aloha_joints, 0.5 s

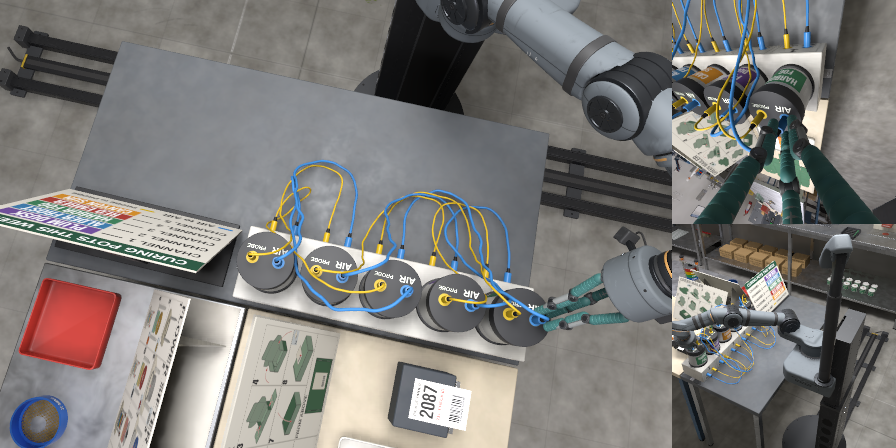R joints 4 -49 64 39 -61 97 -17, 681 228 230, 34 -39 -86, -53 68 -52, 17. Torso joints 826. Base. Camera 768 -158 1058, -20 -1 -98, -19 98 3
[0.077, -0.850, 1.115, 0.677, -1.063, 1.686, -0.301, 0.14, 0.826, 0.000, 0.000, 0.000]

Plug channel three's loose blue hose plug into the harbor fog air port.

[0.045, -0.820, 1.088, 0.681, -1.060, 1.720, -0.330, 0.23, 0.827, 0.000, 0.000, 0.000]
